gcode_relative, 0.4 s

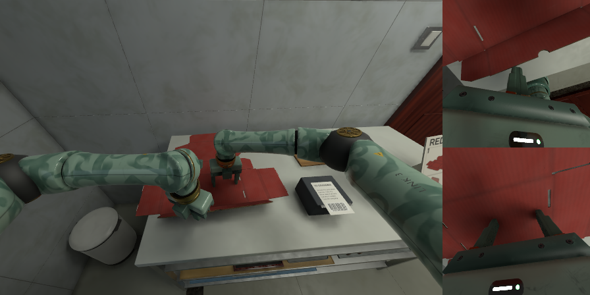R 533 -49 815, -1 0 -100, 7 -100 0, 79. L 379 49 878, 0 -9 -100, -51 -86 8, 0. Base. Head -4 41. Camera 174 -6 1316, 75 -6 -66, -8 -100 0

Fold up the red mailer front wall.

T1 G91 G1 X0.0 Y0.0 Z0.0 A0.0 B0.0 C0.0 S79.2
T2 G91 G1 X41.4 Y6.2 Z-2.8 A-9.2 B-0.6 C-0.1 S0.0
